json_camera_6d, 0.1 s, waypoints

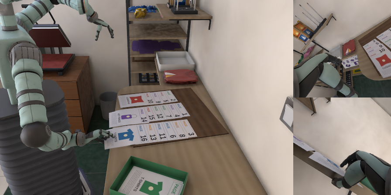R -178 202 1112, 79 42 45, 61 -63 -47, 23, tips 12 15 104, 13 64 105, 5 37 62. L -242 -345 1333, 0 87 49, -84 27 -47, 81, tips 13 10 103, 18 -89 104, 3 -90 105. Base. Camera 722, 0 -87 -49
{"right": {"position": [-0.178, 0.202, 1.112], "rotation": [-0.087, -0.650, 0.755, 0.612, -0.632, -0.475], "gripper": 0.023, "thumb": [0.012, 0.015, 0.104], "index": [0.013, 0.064, 0.105], "middle": [0.005, 0.037, 0.062]}, "left": {"position": [-0.242, -0.345, 1.333], "rotation": [0.544, 0.414, -0.730, -0.839, 0.268, -0.473], "gripper": 0.081, "thumb": [0.013, 0.010, 0.103], "index": [0.018, -0.089, 0.104], "middle": [0.003, -0.090, 0.105]}, "base": [0.000, 0.000, 0.000]}

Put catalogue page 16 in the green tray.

{"right": {"position": [-0.178, 0.201, 1.113], "rotation": [-0.088, -0.651, 0.754, 0.614, -0.632, -0.473], "gripper": 0.021, "thumb": [0.012, 0.017, 0.104], "index": [0.012, 0.062, 0.105], "middle": [0.005, 0.037, 0.062]}, "left": {"position": [-0.242, -0.345, 1.333], "rotation": [0.544, 0.415, -0.729, -0.839, 0.266, -0.475], "gripper": 0.081, "thumb": [0.013, 0.010, 0.103], "index": [0.018, -0.089, 0.104], "middle": [0.003, -0.090, 0.105]}, "base": [-0.001, 0.000, 0.001]}
